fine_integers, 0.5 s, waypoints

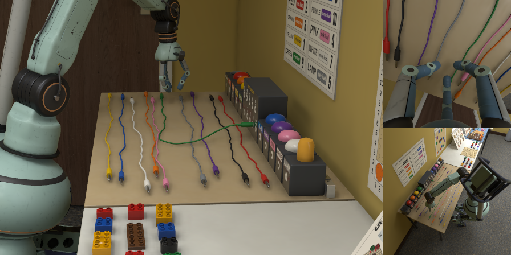R 453 175 800, 8 -5 -100, -89 44 -10, 31, tips 0 -24 146, 20 12 146, -20 11 146. Base. Camera -372 -1710 1292, 41 86 -29, 90 -43 1
45296,17506,80002,-16269,26295,-1294,3052,0,-2362,14630,2020,1159,14640,-1984,1139,14610,0,0,0

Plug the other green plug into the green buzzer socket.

45020,24586,79543,-19339,24616,-582,3104,0,-2361,14635,2006,1162,14644,-2015,1149,14621,24,-11,1
